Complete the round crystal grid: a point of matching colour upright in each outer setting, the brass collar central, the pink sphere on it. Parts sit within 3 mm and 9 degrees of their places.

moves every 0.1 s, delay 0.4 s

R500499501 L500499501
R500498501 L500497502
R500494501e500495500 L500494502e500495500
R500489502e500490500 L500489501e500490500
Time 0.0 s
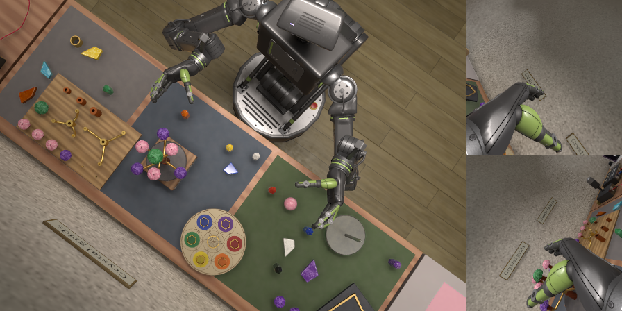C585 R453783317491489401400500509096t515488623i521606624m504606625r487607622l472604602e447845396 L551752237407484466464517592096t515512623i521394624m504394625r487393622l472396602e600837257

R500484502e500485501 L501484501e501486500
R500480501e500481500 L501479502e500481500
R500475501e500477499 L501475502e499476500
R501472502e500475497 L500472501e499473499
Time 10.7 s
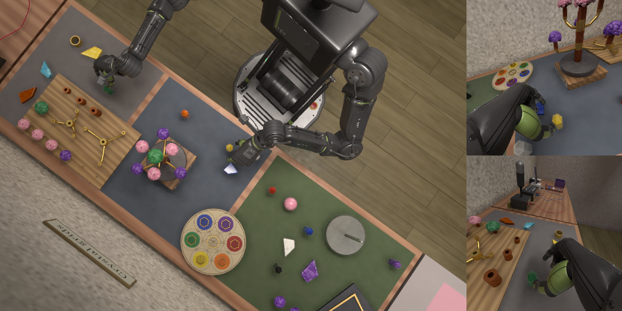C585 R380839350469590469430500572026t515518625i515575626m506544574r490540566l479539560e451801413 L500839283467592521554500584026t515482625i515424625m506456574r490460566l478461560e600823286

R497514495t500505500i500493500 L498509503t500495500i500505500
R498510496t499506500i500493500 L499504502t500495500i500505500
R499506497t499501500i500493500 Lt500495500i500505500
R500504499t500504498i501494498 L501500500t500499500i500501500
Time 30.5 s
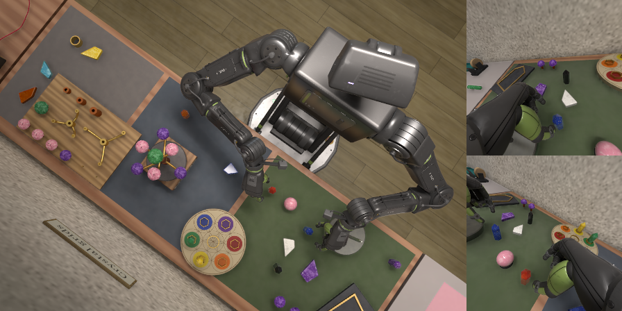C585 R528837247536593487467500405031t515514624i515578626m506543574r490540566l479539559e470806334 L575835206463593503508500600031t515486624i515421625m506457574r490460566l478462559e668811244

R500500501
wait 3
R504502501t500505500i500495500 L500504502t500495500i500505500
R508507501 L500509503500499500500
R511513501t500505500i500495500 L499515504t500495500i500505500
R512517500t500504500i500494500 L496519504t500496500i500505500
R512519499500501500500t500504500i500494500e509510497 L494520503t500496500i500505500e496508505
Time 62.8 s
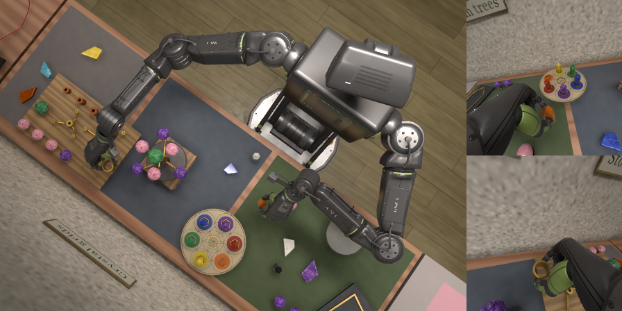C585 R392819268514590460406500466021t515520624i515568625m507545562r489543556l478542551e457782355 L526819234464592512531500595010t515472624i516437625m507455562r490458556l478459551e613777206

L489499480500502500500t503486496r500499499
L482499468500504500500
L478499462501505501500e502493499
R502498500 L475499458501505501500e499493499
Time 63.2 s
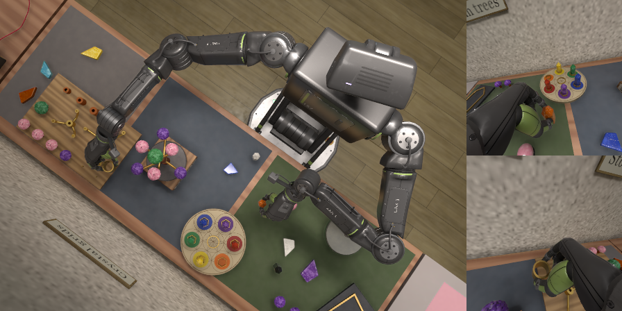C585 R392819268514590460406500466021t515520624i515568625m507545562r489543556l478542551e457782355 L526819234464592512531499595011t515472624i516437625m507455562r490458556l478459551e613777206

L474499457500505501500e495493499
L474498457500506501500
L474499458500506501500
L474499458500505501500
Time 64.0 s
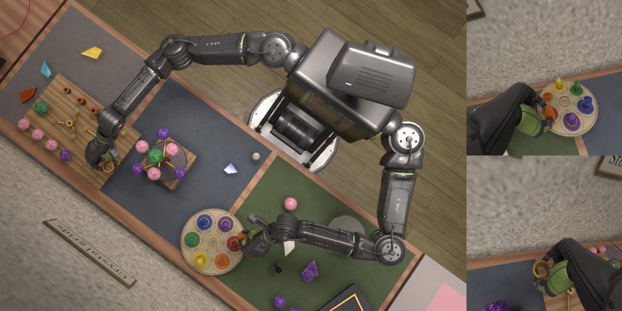C585 R392819268514591460406500466021t515520624i515568625m507545562r489543556l478542551e457782355 L507820203465592519544498590010t516471624i516437625m507455562r490457556l478459551e611774205

L486534477500505501500
L492531485500504501500
L495522491
L498511497
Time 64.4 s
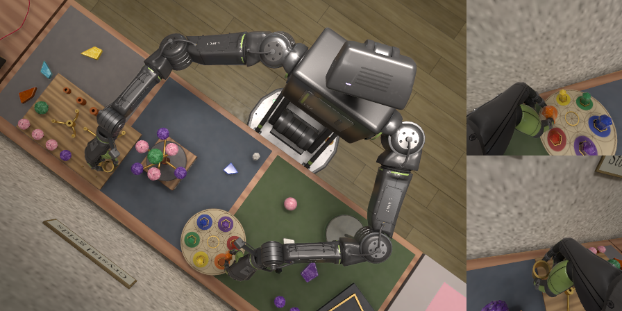C585 R392819268514591460406500466021t515520624i515568625m507545562r489543556l478542551e457782355 L494826184467592522551498586010t517471624i516437625m507455562r490457556l478459551e598777209

hold
L502498501499500500500
hold
L502499500
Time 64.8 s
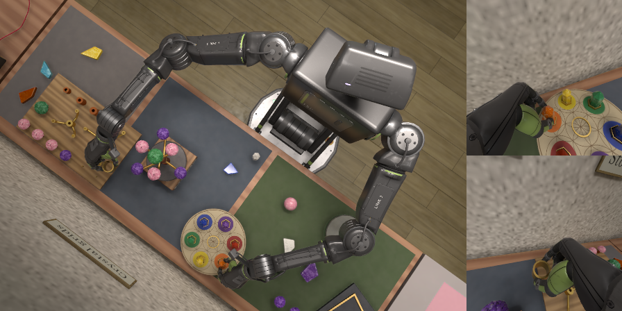C585 R392819268514591460406500466021t515520624i515568625m507545562r489543556l478542551e457782355 L490839178467591524555498583010t516471624i516437625m507455562r490457556l478459551e592782212

L502500499498502501500
L502502499497505502500
L502504499498504502500
L502505500
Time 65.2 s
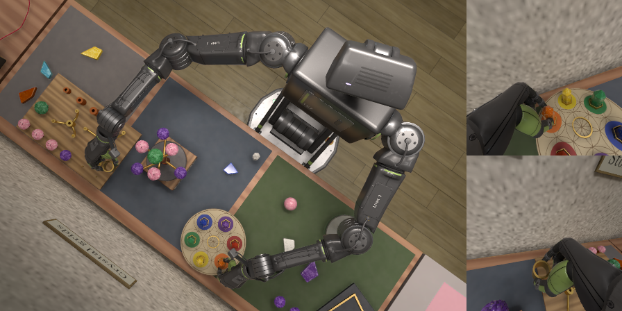C585 R392819268514591460406500466021t515520624i515568625m507545562r489543556l478542551e457782355 L490839178467591523555498583010t516471624i516437625m507455562r490457556l478459551e592782212

L502506501
L501506501t500487497
L501505501
L502504501
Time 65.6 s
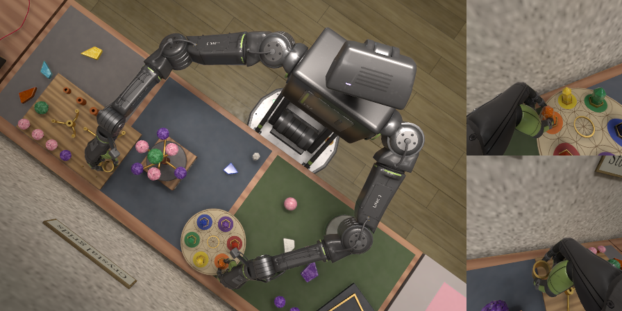C585 R392819268514591460406500466021t515520624i515568625m507545562r489543556l478542551e457782355 L490840177467592522559502581010t516471624i516437625m507455562r490457556l478459551e592783213

L502502501
L502500501
hold
hold
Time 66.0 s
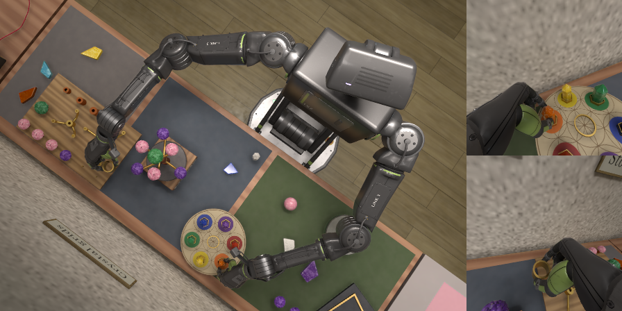C585 R392819268514590460406500466021t515520624i515568625m507545562r489543556l478542551e457782355 L490844177466591522559502581010t515471624i516437625m507455562r490457556l478459551e591785214

R506487497500499500500 Lt501493498i501507498
R511475493500498500500 Lt499500500i500501500
R515462489500497500500 L502498501t500502500i500498500
R519454487500496500500 Lt500504500i500496500
R523452484500496500500 Lt500510500i500490500m500501503r500501502l500501501
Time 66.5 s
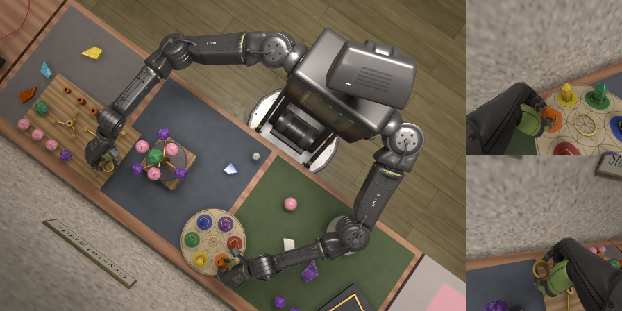C585 R392819268514591460406500466021t515520624i515568625m507545562r489543556l478542551e457781355 L490844177466591522559502581010t515471624i516436625m507455562r490457556l478459551e591786214

R526455481500496501500 L502497501t500521500i500478500m500501506r500502506l501503503
R532464476500496501500 L503488502t500524500i500475500r500501504l501502505
R538474472500496500500 L505477503m499500506
R542486469501495500500 L514466508500503500500m499500506r500501505l500500502e519482487
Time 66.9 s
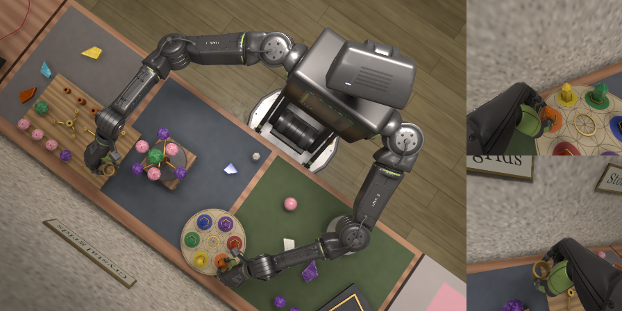C585 R398802263516590460408500462021t515520624i515568625m507545562r489543556l478542551e456777353 L490844177466591522559502581016t515475624i516433625m507455562r490457556l478459551e591786214

R543494468500495500500e501500480 L523462516500505500500l500500502
R544497467500496500500e502501478 L534471524500506499500m500500503r500501504
R544498467500496499500e503502474 L542484531500506499500r500500502l500500502
R544498467500496500500e504501472 L546494533500507499500
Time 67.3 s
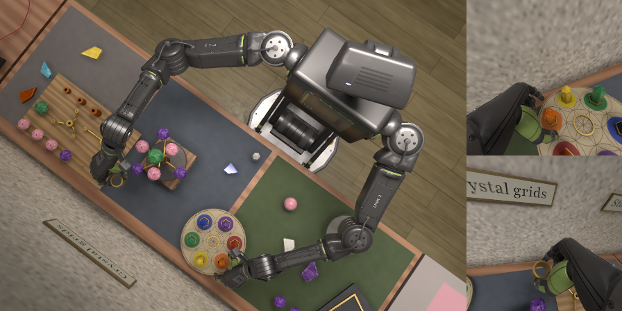C585 R410790253517591461410499457021t515520624i515568625m507545562r489543556l478542551e455774348 L491840178466591522559502581051t515498625i515408626m507456569r490459560l479461555e594784212

R544499467500496500500 L546498534501507499500l501500502
R543499467500495500500 L546499534501507499500
R543501467500495500500 L546499534501507499500
R541507468500496500500 L545500534500506499500
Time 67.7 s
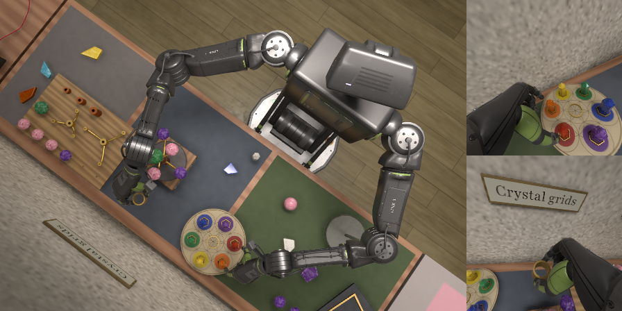C585 R428789239520591463413500451021t515520624i515568625m507545562r489543556l478542551e456775339 L504828187469592524565502576054t515501624i516406625m506456574r490460565l478461558e611777206

R539516470500496500500 L545500535500506499500e541494507
R533529475500496500500 L545502535501507499500
R527538480500496500500 L545506534501507499500
R522544484500496500500e511520491 L542513533501507499500
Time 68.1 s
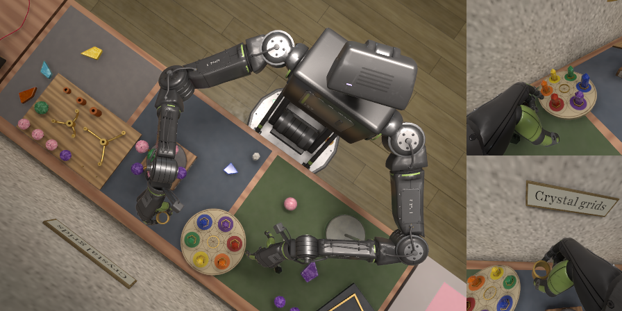C585 R449790222523591465417500445021t515520624i515568625m507545562r489543556l478542551e460776323 L526828203473592527573501568054t515501624i516406625m506456574r490460566l479461559e636776207

R519546486499496500500e511520492 L538519530500506499500
R518547486499496500500e512521492 L529519523500505499500
R518548486500496500500e514521490 L520516516
R518547486500496500500e515520489 L509509509501502500500
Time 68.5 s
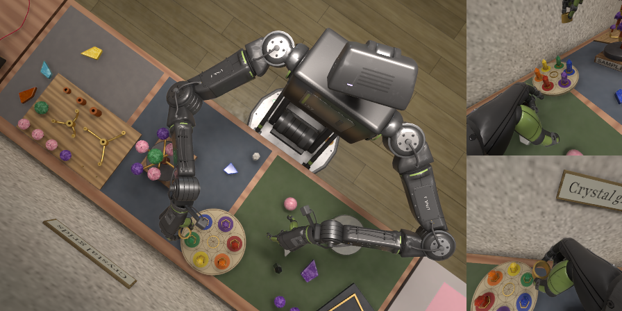C585 R462804212525591467420500440021t515520624i515568625m507545562r489543556l478542551e465784316 L545830217476593529579501562054t515501624i516406625m506456574r490460566l479461559e653774212

R518546486500496500500e517519488 L503503504
R518546487500496500500e518518487
R517542487499497500500e519516487
R514534490499498500500
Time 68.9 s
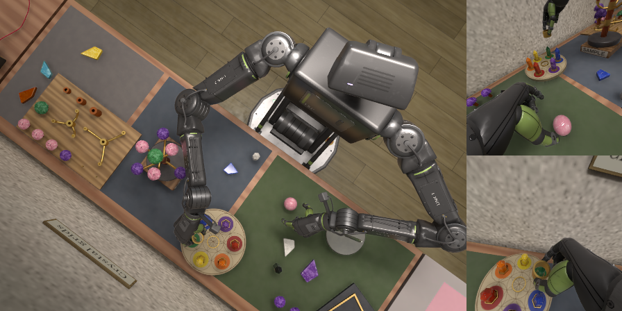C585 R470825205527591469424500435021t515520624i515568625m507545562r489543556l478542551e470793312 L556838226479593531582500557054t515501624i516406625m506456574r490460566l479461559e661775216

R510523494499498500500
R505512498
hold
hold
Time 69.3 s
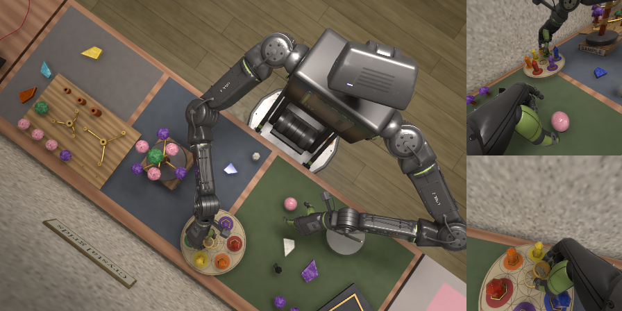C585 R478844199529591470428500431021t515520624i515568625m507545562r489543556l478542551e478799307 L557838226479592532583500556054t515501624i516406625m506456574r490460566l479461559e661775216

hold
hold
hold
R499498502 L499499502
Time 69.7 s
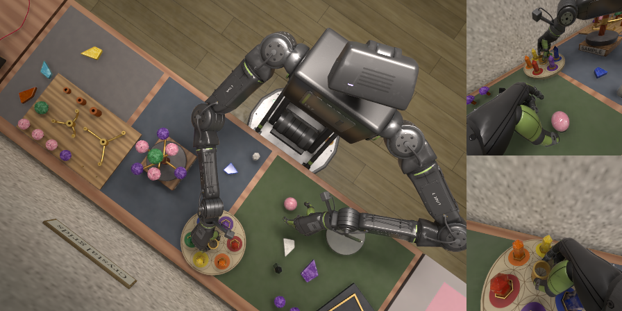C585 R480849197529591470429500430021t515520624i515568625m507545562r489543556l478542551e480801306 L557838226479592532583500556054t515501624i516406625m506456574r490460566l479461559e661775216

hold
R499498502 L499499502
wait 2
R500500502501500501500 L501504503499500500500t500494500i500505500
R500502502 L502509505
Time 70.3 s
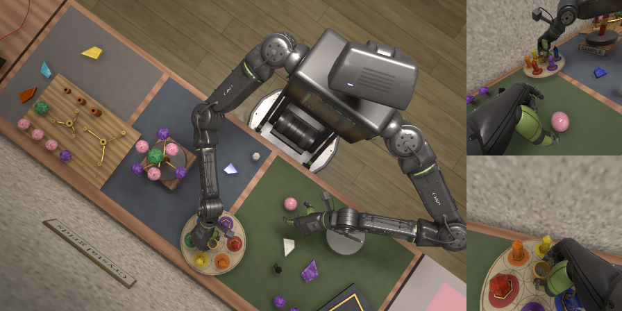C585 R480849197529591470429500430021t515520624i515568625m507545562r489543556l478542551e480801306 L556838226479592532583500556054t515501624i516406625m506456574r490460566l479461559e661775216

R500502502 L502514508t500494500i500505500
R500502502 L500518509t499495500i499505500
L498521509t499495500i499505500
L497520509t500495500i500505500
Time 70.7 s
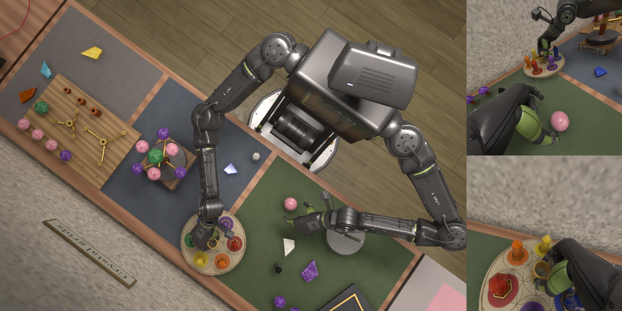C585 R480850198528591471429500430021t515520624i515568625m507545562r489543556l478542551e480801306 L557840227479593531583500556048t515496624i516410625m506456574r490460566l479461559e661776216

L496517508t500496500i500505500
L497513506t500496500i500505500
L498508504t500496500i500505500
L499503503i500505500
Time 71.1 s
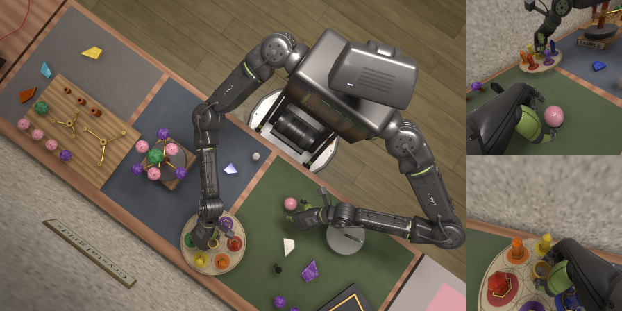C585 R480851198528591471429500430021t515520624i515568625m507545562r489543556l478542551e480801306 L556848230479593531583500556040t515491624i515415625m506456574r490460566l479461559e659780216

L499501502t500497500i500505500
Lt500496500i501500500
L500499502t500496500i500499500
Li500506500
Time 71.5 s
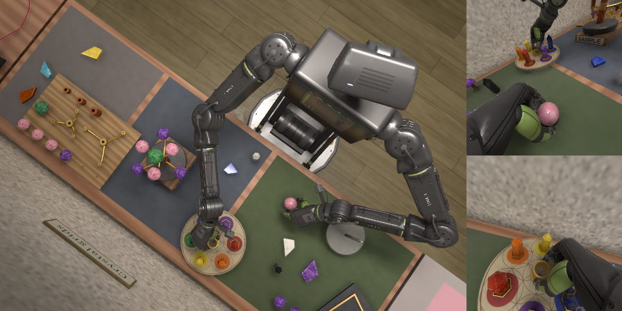C585 R480851198528591471429500430021t515520624i515568625m507545562r489543556l478542551e480801306 L555853231479593531583500556032t515486624i515421625m506456574r490460566l479461559e657785216

Lt501492499i501513498m500500497r500500497l500500498
Lt502487498i502517497
Lt501487498m500500497r500500497l501500497
Lt501485498m500500497r500500497
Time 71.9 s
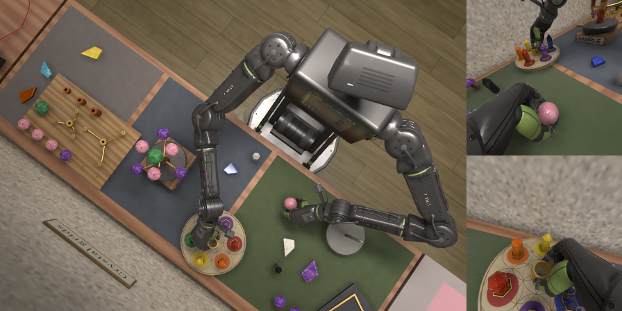C585 R480851198528591471429500430021t515520624i515568625m507545562r489543556l478542551e480801306 L555853231479593531583500556030t515484624i515422626m506456574r490460566l479461559e657785217

Lm500500497r500500497l501499497
Li501515498m500500497r500500497
hold
R499500501499500500500 Li501516497m500500497r500499497l500500498
R499501502
